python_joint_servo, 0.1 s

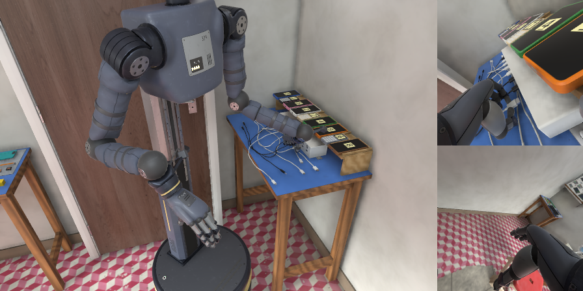R joints -28 13 17 131 29 -71 -14, 340 -300 209, 0 0 -100, 99 17 0, 96, tips 15 -12 123, 21 106 124, 4 106 125, -13 107 122, -28 104 102. L joints -5 8 13 75 -29 -99 132, 258 465 19, -6 18 -98, 79 -60 -16, 2, tips 18 -35 106, 18 -58 108, 6 -45 62, -10 -42 56, -22 -42 51. Torso joints 927. Base. Camera 752 -673 830, -55 64 -54, 78 62 -5
right.servo_j([-0.481, 0.230, 0.296, 2.293, 0.498, -1.232, -0.242])
right.gripper.move(0.096)
right.move_thumb(0.015, -0.012, 0.123)
right.move_index(0.021, 0.106, 0.124)
right.move_middle(0.004, 0.106, 0.125)
right.move_ring(-0.013, 0.107, 0.122)
right.move_little(-0.028, 0.104, 0.102)
left.servo_j([-0.079, 0.146, 0.223, 1.317, -0.513, -1.733, 2.307])
left.gripper.move(0.002)
left.move_thumb(0.018, -0.035, 0.106)
left.move_index(0.018, -0.058, 0.108)
left.move_middle(0.006, -0.045, 0.062)
left.move_ring(-0.010, -0.042, 0.056)
left.move_little(-0.022, -0.042, 0.051)
torso.move(0.927)
base.move(0.000, 0.000, 0.000)

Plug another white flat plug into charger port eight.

right.servo_j([-0.480, 0.230, 0.295, 2.293, 0.497, -1.232, -0.241])
left.servo_j([-0.067, 0.157, 0.230, 1.306, -0.493, -1.733, 2.275])
left.gripper.move(0.000)
left.move_thumb(0.019, -0.050, 0.098)
left.move_index(0.022, -0.042, 0.098)
left.move_middle(0.006, -0.045, 0.063)
left.move_ring(-0.011, -0.042, 0.057)
left.move_little(-0.021, -0.042, 0.051)
